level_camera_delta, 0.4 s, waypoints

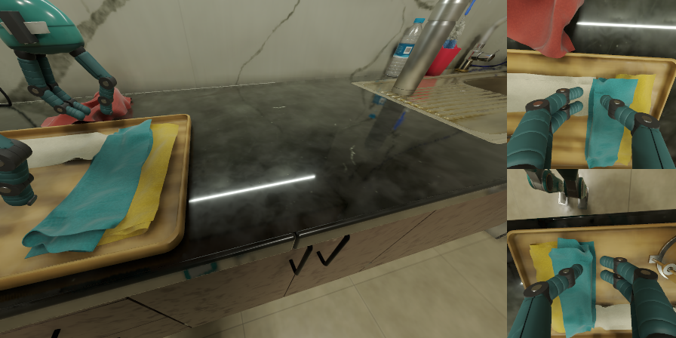R -251 126 100, 1 100 1, -97 1 -24, 24, tips 0 -21 146, 12 20 146, -12 20 146. L -304 127 312, 1 100 0, 97 -1 24, 24, tips 0 21 145, 12 -20 146, -12 -20 146. Base. Head 0 42. Camera 1053, 0 67 74, 100 0 0

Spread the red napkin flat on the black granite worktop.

R608420556499449500501t500499500i500500500m500500500 L500419514500466500501t500500500i500500500m500500500 B500500500
